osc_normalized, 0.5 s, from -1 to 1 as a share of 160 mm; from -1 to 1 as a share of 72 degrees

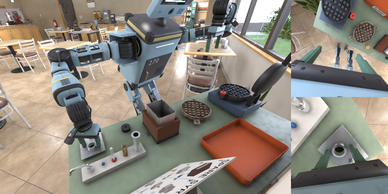R 272 -629 28, 0 0 -100, -70 -72 0, 62. L 399 166 358, 0 1 -100, 0 -100 -1, 110. Base. Camera 759 -692 555, -64 54 -54, 66 75 -3

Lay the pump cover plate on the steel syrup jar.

[0.000, 0.000, 0.000, 0.000, 0.000, 0.000, 0.42, 0.000, 0.000, 0.000, 0.000, 0.000, 0.000, -1.00, 0.000, 0.000, 0.000]
